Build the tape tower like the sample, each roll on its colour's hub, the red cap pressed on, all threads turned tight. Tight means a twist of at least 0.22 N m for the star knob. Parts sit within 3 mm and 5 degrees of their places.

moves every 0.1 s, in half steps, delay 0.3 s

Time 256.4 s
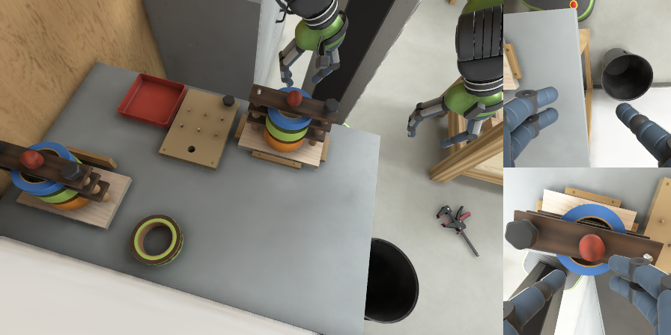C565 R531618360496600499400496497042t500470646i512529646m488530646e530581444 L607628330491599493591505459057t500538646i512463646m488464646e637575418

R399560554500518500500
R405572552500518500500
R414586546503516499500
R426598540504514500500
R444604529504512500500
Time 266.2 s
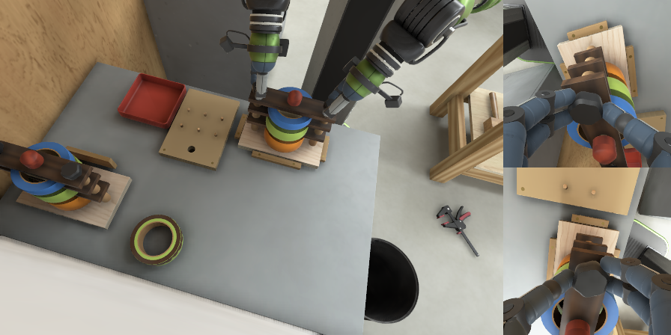C565 R513627358500600501502499600025t500480645i512521646m488523646e533581459 L554627347481596519438503422025t500522644i512480646m488480647e642577406

Lt500495499m500505498
Li500503499
R504498502500498500500t500501499i500499499m500498499 L502498501500498500500t500497499i500502499m500503499
R505496504502496501500t500500499i500500499m500499500 L502498501500494500500t500499500i500501500m500500501
R505496504503476504500t500498500i500501500m500501500 L503498504500474500500t500501500i500499500m500499500
R506496505501446507500t500497500i500503500m500503500 L505500504500440500500t500503500i500497500m500497500
R507496503498418513500t500497500i500504500m500505500 L506500507500410500500t500504500i500496500m500496500
R506498505495400515500t500497500i500504500 L506500507500390500500m500497500
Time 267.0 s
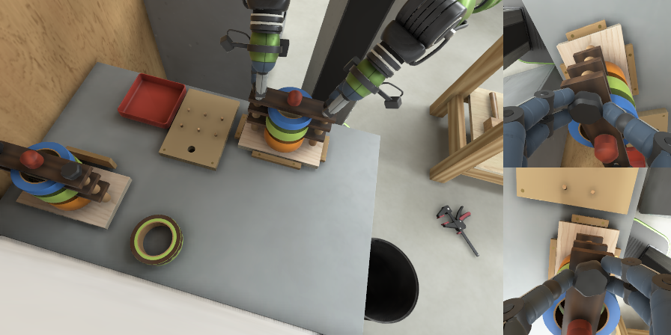C565 R513627358500600502501498600027t500479645i512522646m488524646e533581458 L554627347480596519439503421027t500523645i512479647m488478647e643577406

R505498504492390516500t500497500i500502500m500501500 L502498505497382501500
R502500505489384515500t500496500m500499500 L500496504497374501500
R500500504488380512500 L499496502497368501500i500498500m500498500
R499500506484378510500 L498498504497364501500
R497498505483376508500 L498498504498368499500
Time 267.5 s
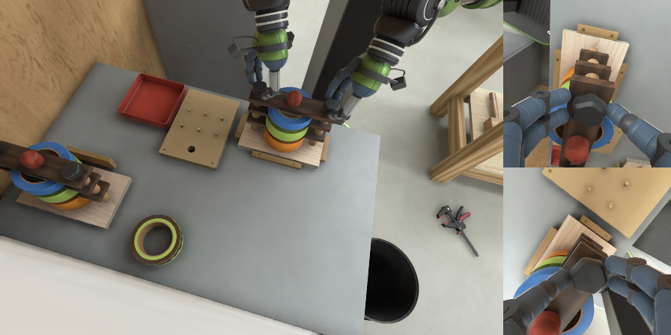C565 R514627359490599497443497582035t500474646i512526646m488528647e533581457 L555627348473596504501504400035t500527645i512475647m488475647e647577400

R497498505480376504500 L498498504498402499500
R498498504481380502500 L500498504501444498500t500501501
R500500504485412499500
R503498504492450498500 Lt500501500
hold
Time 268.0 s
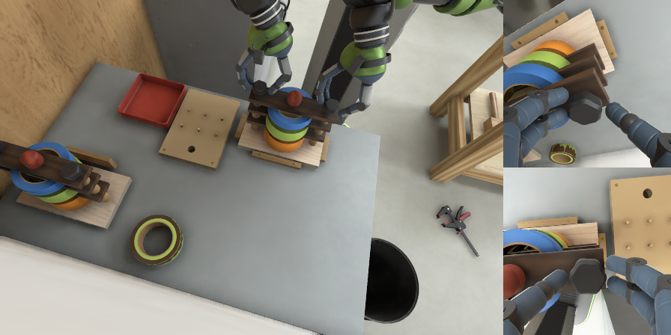C565 R513627359495597477400497508037t500472646i512526646m488527647e531581452 L555627348480596480576503436037t500527645i512473647m488473647e635580393

R502498501
hold
hold
hold
R502498501502504501500t500504500i500497500m500497500 L500498500500504500500t500497500i500504500m500505499
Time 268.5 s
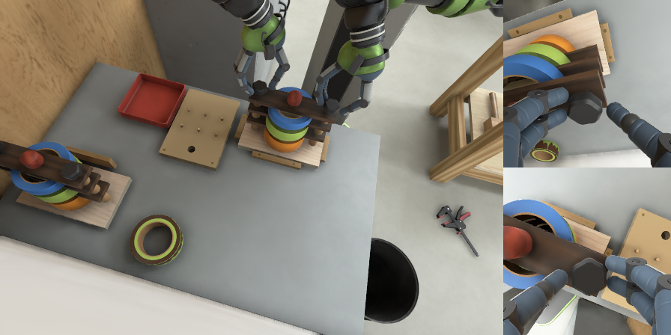C565 R514627360504596472403497478037t500472646i512526646m488527647e530581449 L555627348481596480580503440038t500528645i512473647m488473647e635580392

R502498501502508501500t500505500i500496500m500495500 L500498500500508500500t500496500i500505500m500506499
R502498501501510503500t500505500i500496500 L502498501500510500500i500505500
R502500501499518502500t500501500i500500501m500499500 L502500501500518500500t500496500i500504500
R504500502499550502500t500507498i500495499m500495499 L503500499500550500500t500494499i500505499m500505499
R504500500500588500500t500514495i500490497m500490497 L503500499500588500500t500487495i500511496m500511496
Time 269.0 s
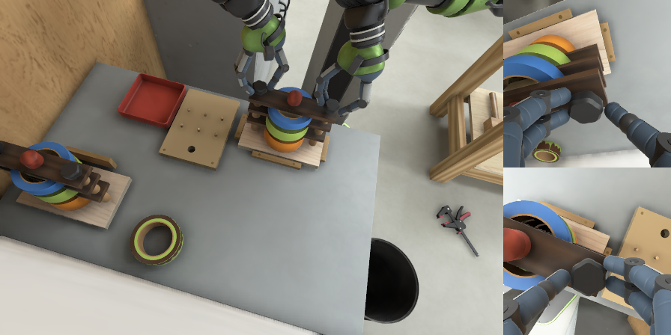C565 R513627359502596473402497482030t500476646i512523646m488523647e530581450 L555627348480596481577503436030t500525645i512477647m488477646e635580392

R506498501500618500500t500519493i500486496m500486496 L504500497500616500500t500485494i500513495m500513496
R505498498498630499500t500516494i500489497m500489497 L504498497499628502500t500487495i500511496m500511497
R505496498497630501500t500515495 L501498498499630502500t500486496i500512497m500512497
R504496497497626501500t500513496i500491497m500490497 L501498498499626502500t500485495i500513496m500514496
R502496496497622501500t500511496i500492497m500491497 L500498500497622501500
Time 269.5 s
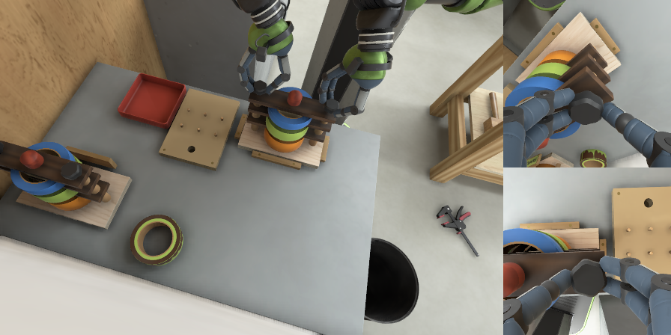C565 R514627359486596477408496539024t500479644i512520646m488521646e534581460 L554627348474596496530504405025t500522644i512480646m488479646e645578397

R502498496496620500500t500511497i500492498 L499498497498618504500t500485495i500511497m500512497
R502496496495598502500t500510497i500493498m500492498 L499496497498598504500t500486496i500509497m500511497
R502496496495560502500 L499496497498562504500t500487496m500510497
Lt500488496i500508497m500509497
Rt500509497i500493498 Lt500490497i500508498
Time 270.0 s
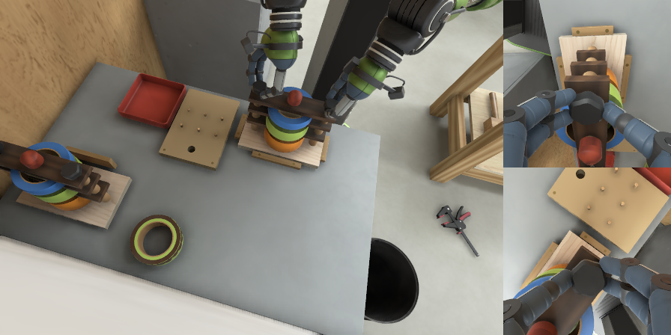C565 R513627359473596496470496595025t500479645i512521646m488521646e533580463 L554627348479596518447504415025t500522645i512480646m488480646e643577406

Li500507498m500508497
Ri500494498m500492497
Rt500506498i500495498m500494498 Lt500493498i500505498m500506498
R502496501500498500500t500502500i500498500m500498500 L501498503500496500500t500498500i500502500m500502500
R501498503500488500500t500499500i500501500m500501500 L501498503500488500500t500501500i500499500m500499500
R503498504500458500500t500498500i500502500m500502500 L505500504500458500500t500502500i500498500m500498500
R502500505500424500500t500497500i500503500m500503500 L505500504500424500500t500503500i500497500m500497500
